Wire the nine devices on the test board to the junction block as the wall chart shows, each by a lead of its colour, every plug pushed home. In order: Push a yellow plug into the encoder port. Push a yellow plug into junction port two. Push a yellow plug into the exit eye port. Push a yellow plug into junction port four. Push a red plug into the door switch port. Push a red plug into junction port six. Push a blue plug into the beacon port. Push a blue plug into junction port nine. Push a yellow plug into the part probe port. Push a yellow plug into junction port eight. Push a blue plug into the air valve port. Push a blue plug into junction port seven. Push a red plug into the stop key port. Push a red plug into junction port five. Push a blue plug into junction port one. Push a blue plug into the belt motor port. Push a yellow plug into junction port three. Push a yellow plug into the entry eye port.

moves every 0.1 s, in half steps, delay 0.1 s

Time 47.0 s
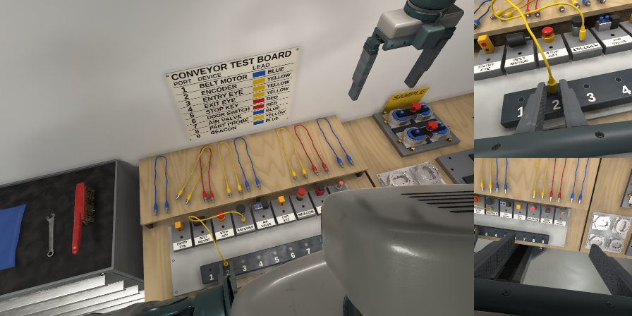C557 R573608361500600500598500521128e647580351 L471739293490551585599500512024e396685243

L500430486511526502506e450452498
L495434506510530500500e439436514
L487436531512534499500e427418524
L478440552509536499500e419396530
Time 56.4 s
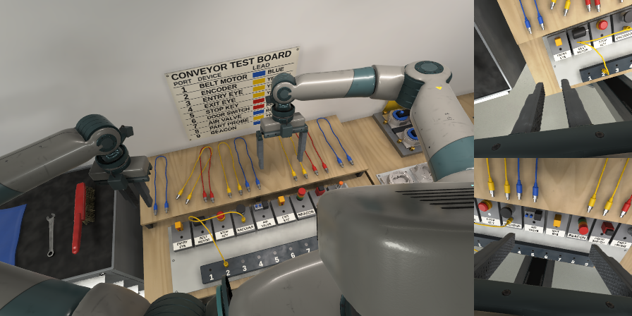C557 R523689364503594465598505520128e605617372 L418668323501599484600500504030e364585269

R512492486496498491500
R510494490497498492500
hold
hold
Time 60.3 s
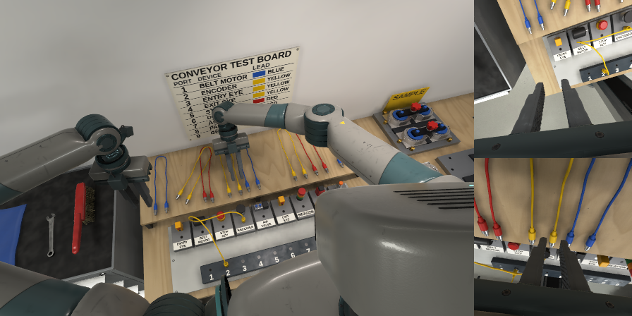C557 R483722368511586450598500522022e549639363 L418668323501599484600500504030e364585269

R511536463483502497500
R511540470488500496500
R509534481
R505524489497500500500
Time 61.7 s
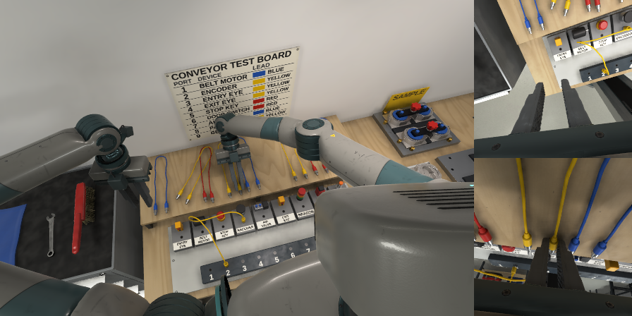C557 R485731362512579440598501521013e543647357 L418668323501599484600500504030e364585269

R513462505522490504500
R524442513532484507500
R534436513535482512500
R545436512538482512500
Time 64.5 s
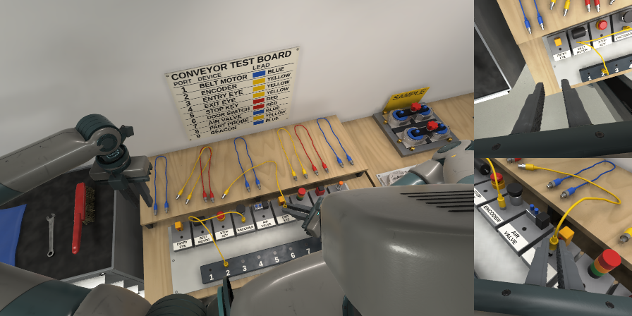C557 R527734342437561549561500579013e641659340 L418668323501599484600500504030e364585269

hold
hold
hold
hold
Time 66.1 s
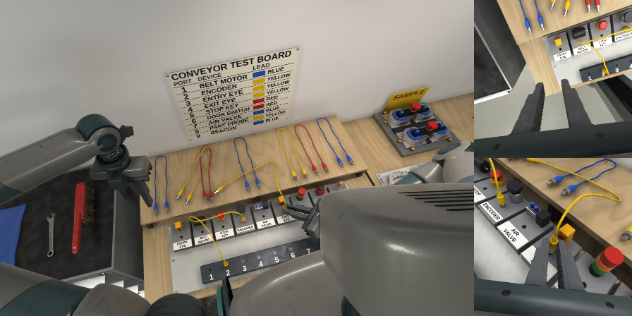C557 R527736342437561548561500579013e641660339 L418668323501599484600500504030e364585269

R500512497
R500512497
R502512499
R502514499
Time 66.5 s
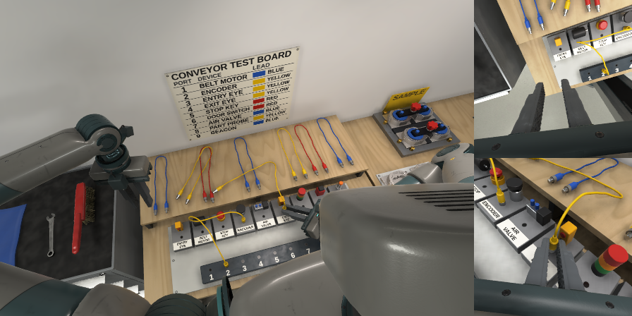C557 R527738342437561548561500579013e641661338 L418668323501599484600500504030e364585269

R502516499
R502518499
R502522499
R502518499
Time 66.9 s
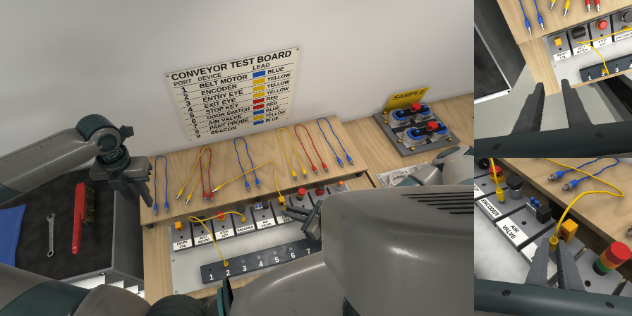C557 R527740342436560549561500579013e641662337 L418668323501599484600500504030e364585270

R502516499
R502512499
R502508499e491498511
R502502499
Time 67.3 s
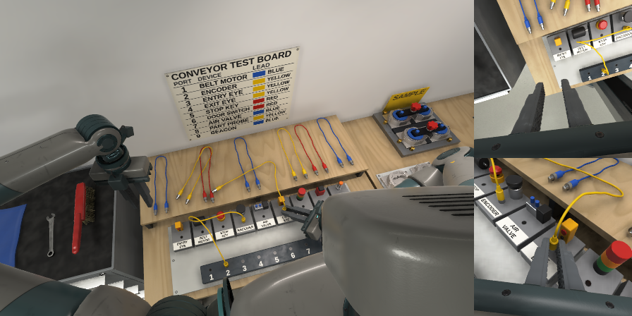C557 R527740342436559549561500579013e641662337 L418668322501599484600500504030e364585270

R502498499
R502496499
hold
hold
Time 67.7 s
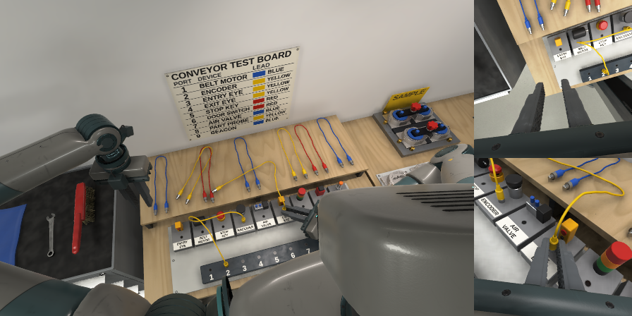C557 R527739342437561548561500579013e640662338 L418668323501599484600500504030e364585269

R502496499500500500514
R502496499500500500510
hold
hold
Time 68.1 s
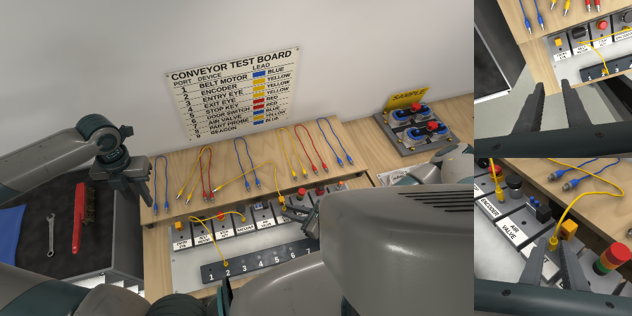C557 R527739342437561548561500579023e640661339 L418668323501599484600500504030e364585269

R504488495502502503500
R510446486509508509500e519502482
R518408480512518514500e527506472
R514404485510528510500e506520477
R507424500502538503506e473536489
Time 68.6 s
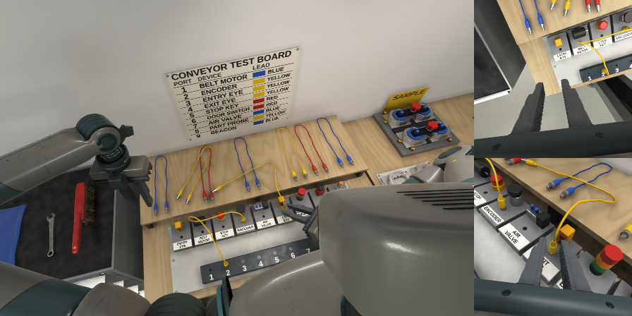C557 R529729340438556555566500575023e643662335 L418668323501599484600500504030e364585269

R493446517494544495500e432550508
R483456529488550489500e403558522
R474464536481554487500e377558530
R468468537475554486500
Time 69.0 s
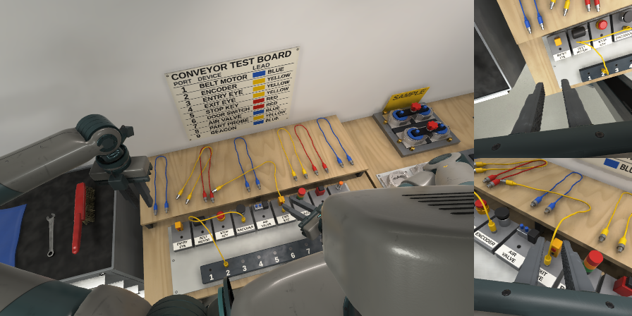C557 R528720342452559565581501559029e635669336 L418668323501599484600500504030e364585269

R462472536470554485500
R456476535465552485500
R451482532462550488500e365522526
R447486532460548491500e373494538
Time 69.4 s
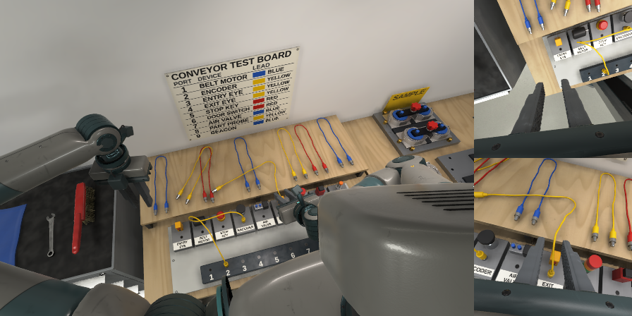C557 R522716349479573565595500530029e612677341 L418668323501599484600500504030e364585269

R443490530459548494500e383466552
R440494530459546497500e395452556
R438498526457546501500e410450549
R434500524456546504500e424450541
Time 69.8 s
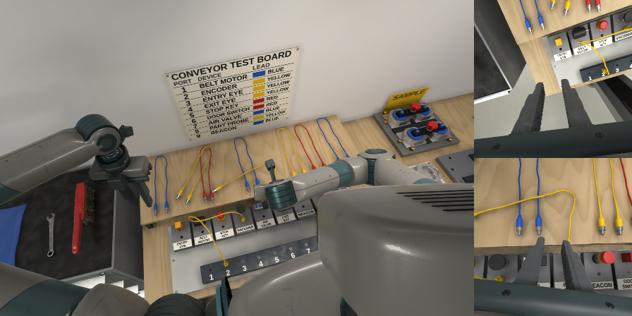C557 R510714356501589545600500498029e586672351 L418668323501599484600500504030e364585269

R433502523457546508500e436448537
R430504522459546511500e444446535
R429508520459546514500e454448532
R427508522461546517500e461452527
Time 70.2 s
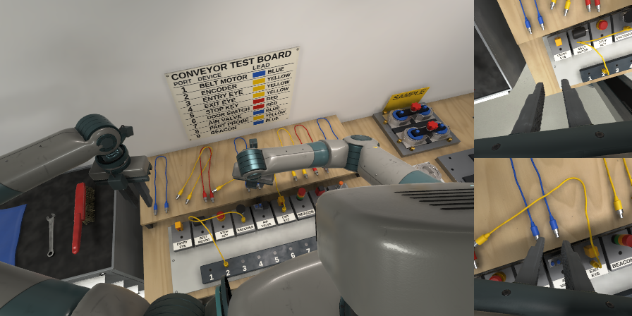C557 R498715360507598520595499469029e575662357 L418668323501599484600500504030e364585269

R426510520463546521500e468466517
R429510520464546522500e474492501
R431512516467546526500e479514488
R433514515468548527500
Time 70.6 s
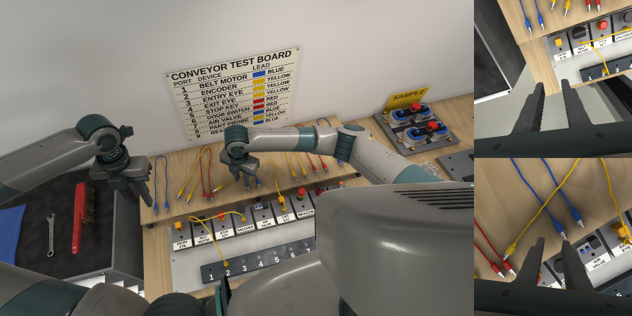C557 R486717364500600499585499447029e571658359 L418668323501599484600500504030e364585269

R436514513472548529500
R440512512475548530500
R450510513481542528500e503548469
R464508511484536523500e504544471
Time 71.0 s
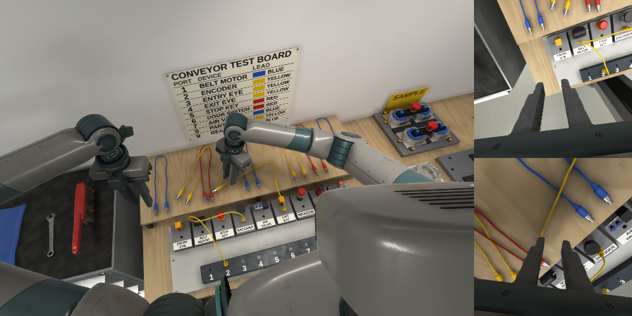C557 R474719366481597482566499425029e569664356 L418668323501599484600500504030e364584269

R479506505491522516500
hold
R500500500
hold
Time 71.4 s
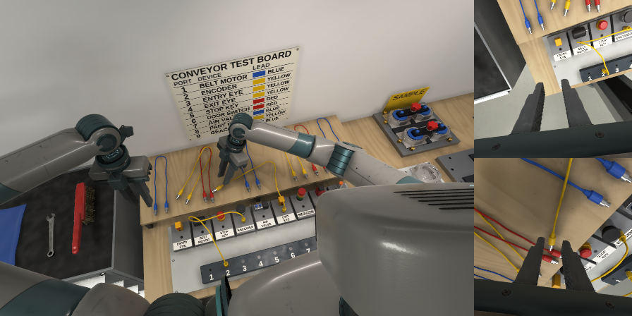C557 R469720368468592480553500415029e570670352 L418668323501599484600500504030e364585269

hold
R493504493497500507500
R482512485495500511500
R476522480492498513500
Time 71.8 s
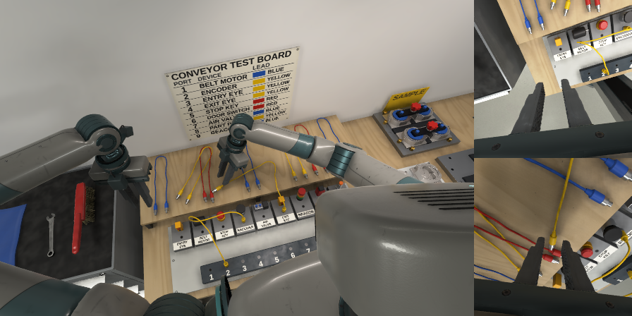C557 R467721367465591478553500415029e570671351 L418668323501599484600500504030e364585269

R473528479492498513500
R477538482492498513500
R482544485494500512500
R491536491
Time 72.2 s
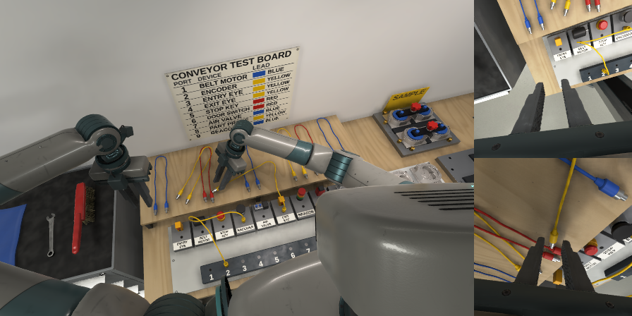C557 R463728364459587474554500416029e568675347 L418668323501599484600500504030e364585269

R497524495
hold
R502504499
hold
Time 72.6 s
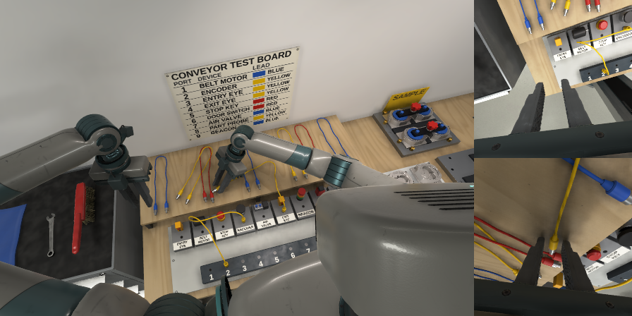C557 R462731364458587473553500416029e568677345 L418668323501599484600500504030e364585269

R503498498500500500470
R503498498
hold
hold
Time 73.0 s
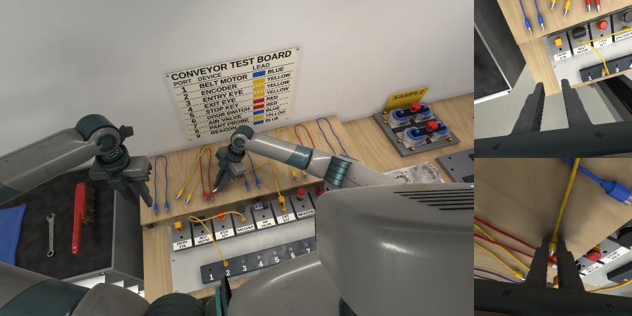C557 R462731364458587473554500416013e568677345 L418668323501599484600500504030e364585269

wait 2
R504474499504492495500
R510450500508482490500
R515420504513470484500
R522404507517462479500
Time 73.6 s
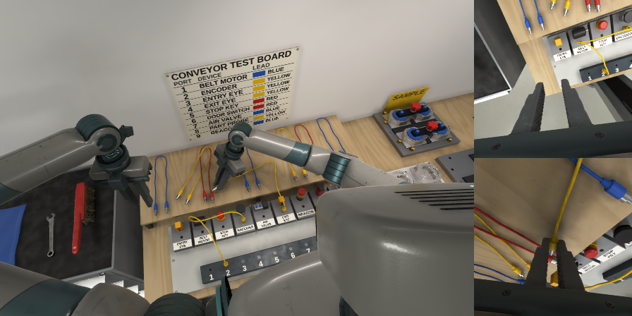C557 R463725364464589473561501420013e566672349 L418668323501599484600500504030e364585269

R526388509523456477500e458406559
R529378509524452476500e460396557
R533374509527450476500
R535376508528450478500e468386552
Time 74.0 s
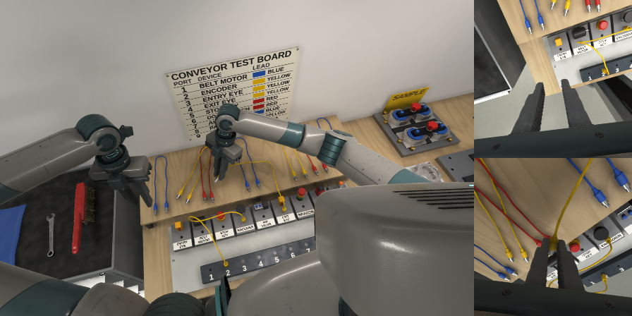C557 R468705366484597480580501440013e560656359 L418668323501599484600500504030e364585269

R534384500531448481500e481374553
R535396495532448483500e489378547
R539416485531448485500e497404534
R539440475532448487500
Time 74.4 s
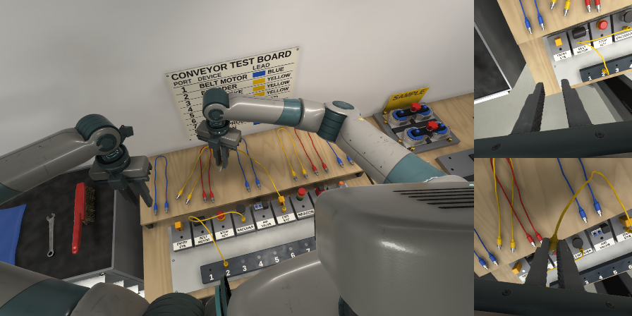C557 R473687366498600497595501468013e558636367 L418668323501599484600500504030e364585269

R540464467533448492500
R537484459535448495500
R537506452535448498500
R535522446536450499500
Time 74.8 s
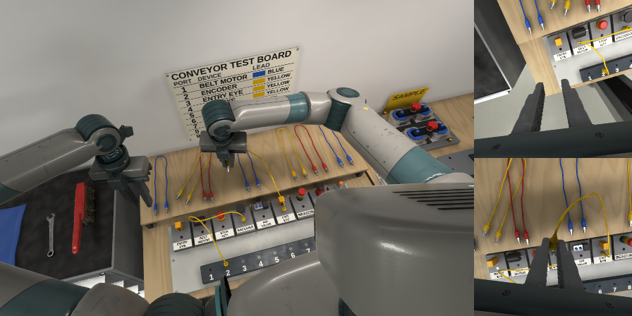C557 R479683361500599515600501495013e560631369 L418668323501599484600500504030e364585269

R533538443538452502500
R532550441539452507500
R528566439541454510500
R525576438541458513500e511544488
